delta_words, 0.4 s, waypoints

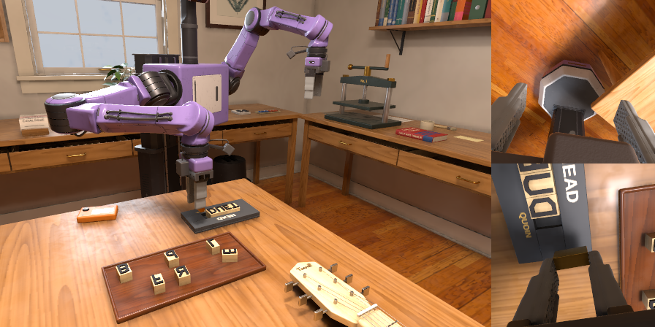R -120 360 776, 0 100 -1, 56 0 -83, 33. L 239 124 1166, 0 100 0, -45 0 -89, 94. Base. Camera 444, 1 31 95, 100 -2 0

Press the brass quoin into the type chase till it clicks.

R right 10 down 21 away 36 cw 2 close 33 L right 0 B500500501
